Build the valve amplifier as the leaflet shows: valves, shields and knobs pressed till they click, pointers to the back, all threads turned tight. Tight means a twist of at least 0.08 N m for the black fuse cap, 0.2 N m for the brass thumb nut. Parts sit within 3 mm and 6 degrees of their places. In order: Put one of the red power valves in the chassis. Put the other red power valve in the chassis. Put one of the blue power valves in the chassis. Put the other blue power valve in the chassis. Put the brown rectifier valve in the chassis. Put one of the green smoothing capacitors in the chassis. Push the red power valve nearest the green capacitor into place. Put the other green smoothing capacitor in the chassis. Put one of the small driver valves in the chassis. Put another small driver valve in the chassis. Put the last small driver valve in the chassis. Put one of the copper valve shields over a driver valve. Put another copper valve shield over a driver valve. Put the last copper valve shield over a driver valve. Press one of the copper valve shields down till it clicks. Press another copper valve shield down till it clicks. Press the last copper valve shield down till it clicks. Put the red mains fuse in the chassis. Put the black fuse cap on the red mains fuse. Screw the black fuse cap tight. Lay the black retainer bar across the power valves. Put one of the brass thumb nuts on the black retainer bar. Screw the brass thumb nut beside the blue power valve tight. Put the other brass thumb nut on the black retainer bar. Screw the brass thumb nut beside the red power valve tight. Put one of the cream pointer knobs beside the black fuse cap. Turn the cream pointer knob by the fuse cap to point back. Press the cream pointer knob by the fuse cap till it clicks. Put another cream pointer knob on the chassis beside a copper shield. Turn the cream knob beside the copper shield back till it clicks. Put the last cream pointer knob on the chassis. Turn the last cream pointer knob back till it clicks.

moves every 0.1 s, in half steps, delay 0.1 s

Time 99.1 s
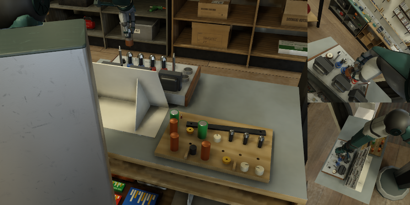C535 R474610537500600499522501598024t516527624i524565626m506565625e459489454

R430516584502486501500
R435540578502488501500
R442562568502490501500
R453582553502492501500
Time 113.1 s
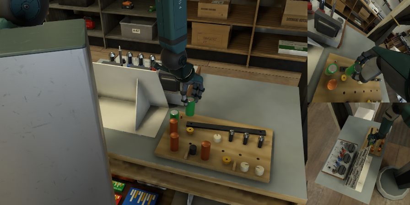C535 R531645467495600495573507568029t515526624i524570625m507570625e502504435

R500462604500486500500
R502464605500486500500
R502466605500488500500
R499470606502488501500
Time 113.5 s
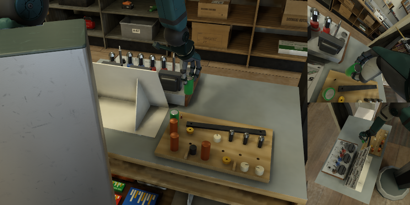C535 R532638486496600494566507574029t515526624i524570625m507570625e495501441

R499474606500488500500
R501480606500488500500
R503488607503490499500
R503504607503490499500
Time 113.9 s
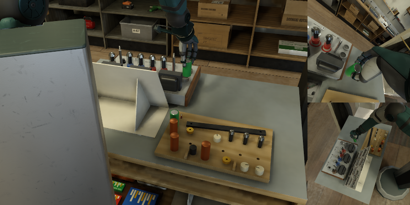C535 R533631511496600493558508581029t515526624i524570625m507570625e490506447

R502522600503492499500
R500550580502494501500
R500568553500496500500
R499566526
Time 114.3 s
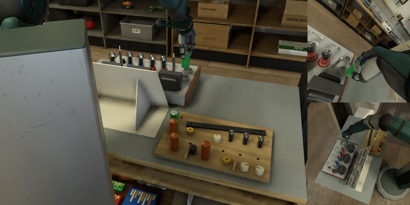C535 R533636532496600493554508584029t515526624i524570625m507570625e487524453

R501550507
R500528500504500497500
R501512498
hold
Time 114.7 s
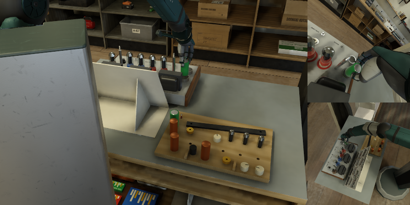C535 R533647535496600494553508585029t515526624i524570625m507570625e487538453

hold
hold
R500510500
R500520500
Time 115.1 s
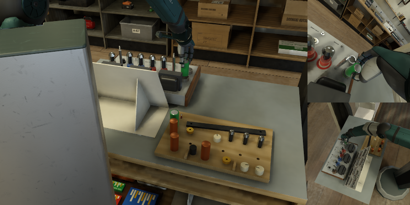C535 R533647535497600494552507585029t515526624i524570625m507570625e487538453

R498524499
R500520500
R500518500
R500516500
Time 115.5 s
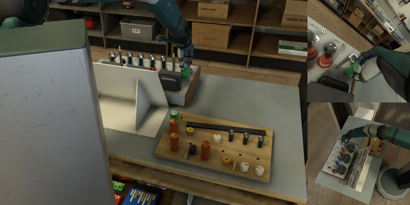C535 R533652535497600494552507585029t515526624i524570625m507570625e486543452

R500512500
R500508500
Rt502511498i499494499
hold
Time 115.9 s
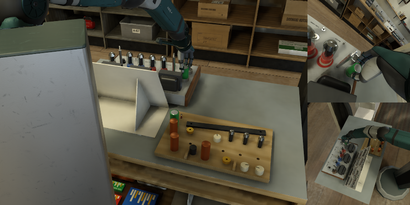C535 R533654535497600494553507585029t515526624i524570625m507570625e486547452

hold
Rt501506499i499498500m500498500
Rt500501500i500501500m500501500
Rt500498500i500502500m500502500
Rt500496500i500504500m500504500
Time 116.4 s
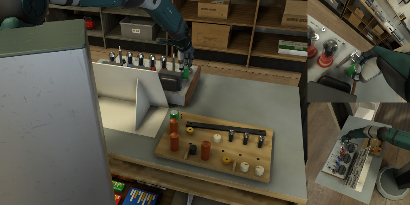C535 R533654535497600494553506585031t515525624i524570625m507570625e486547452

Rt500494500i500506500m500506500
R500500500t500494500i500504500m500504500
Rt500496500
Ri500501500
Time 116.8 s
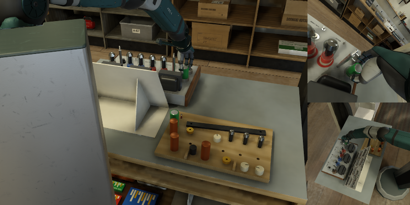C535 R533655535497600494553507585042t515519624i524576625m507576625e486547452

hold
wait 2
R500484500
R497468501
R488454503500498500500
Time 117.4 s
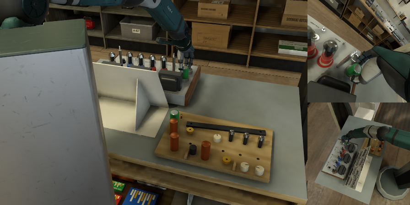C535 R533652535497600494553506585044t515518624i524576625m507576625e486546452

R474446508500496500500
R453436516503492499500
R434432522505490498500
R426432527506488496500
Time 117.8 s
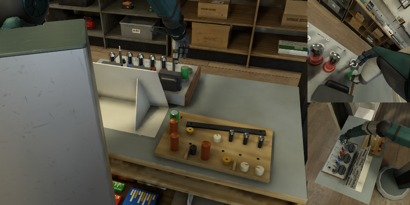C535 R526640538498600496549505587044t515518624i524576625m507576625e484531455

R426440527504486497500
R439468522503490499500
R455496516503494499500
R473518510
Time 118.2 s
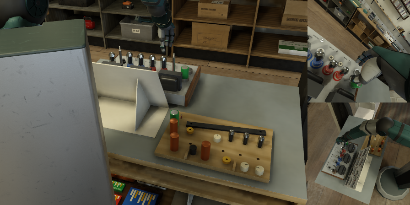C535 R513631543500600500542500591044t515518624i524576625m507576625e478517457

R489530504500498500500
R497524501
hold
R500502500
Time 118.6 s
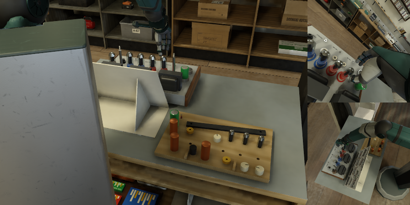C535 R510635543500600500541500591044t515518624i524576625m507576625e476521458

hold
hold
hold
R500518500
R500538500
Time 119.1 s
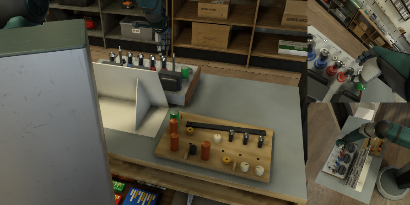C535 R510636543500600500541500591044t515518624i524576625m507576625e476521458

R502554501
R501556503
R500540500
R500518500
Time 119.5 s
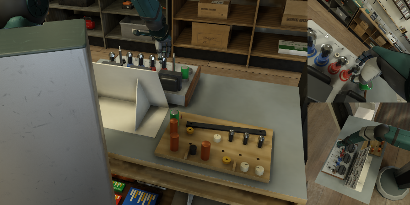C535 R511646544500600499541500591044t515518624i524576625m507576625e477531459

R500506500
hold
hold
Rt500506500i500494500m500495500
